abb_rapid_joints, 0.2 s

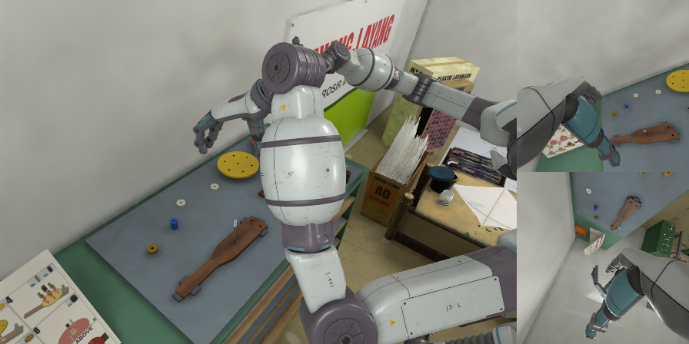R joints 96 56 -55 104 -37 39 -45, 764 -95 1325, 29 78 56, 0 58 -81, 85, tips 21 -14 152, 22 129 153, 8 55 93. L joints 94 36 -24 105 47 -115 31, 758 266 1248, 0 0 -100, -100 0 0, 119, tips 21 14 152, 30 -130 154, 6 -130 154. Torso joints 442. Base. Camera 499 808 1677, 27 -73 -63, -92 -39 7
T_ROB_R: MoveAbsJ [96.0,56.1,-55.4,104.4,-37.3,38.8,-45.5], vmax, fine, tool0;
T_ROB_R: g_MoveTo 85.4;
T_ROB_R: Set_thumb [21.4,-13.9,151.8];
T_ROB_R: Set_index [21.6,129.2,152.8];
T_ROB_R: Set_middle [8.4,54.6,93.2];
T_ROB_L: MoveAbsJ [94.0,35.6,-24.1,104.7,47.2,-114.9,31.3], vmax, fine, tool0;
T_ROB_L: g_MoveTo 119.0;
T_ROB_L: Set_thumb [21.3,13.6,151.9];
T_ROB_L: Set_index [30.0,-129.6,153.6];
T_ROB_L: Set_middle [5.8,-130.1,154.5];
Set_torso [442.0];
Set_base [0.0,0.0,0.0];

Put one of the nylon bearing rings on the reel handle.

T_ROB_R: MoveAbsJ [95.9,55.0,-60.8,101.8,-27.4,25.3,-40.1], vmax, fine, tool0;
T_ROB_R: g_MoveTo 85.7;
T_ROB_R: Set_thumb [21.2,-13.5,151.9];
T_ROB_R: Set_index [21.1,129.3,152.5];
T_ROB_R: Set_middle [8.8,54.8,93.4];
T_ROB_L: MoveAbsJ [94.1,35.5,-24.1,104.7,47.2,-115.0,31.3], vmax, fine, tool0;
T_ROB_L: Set_thumb [21.3,13.5,151.9];
Set_torso [441.2];
Set_base [-0.2,0.0,0.0];
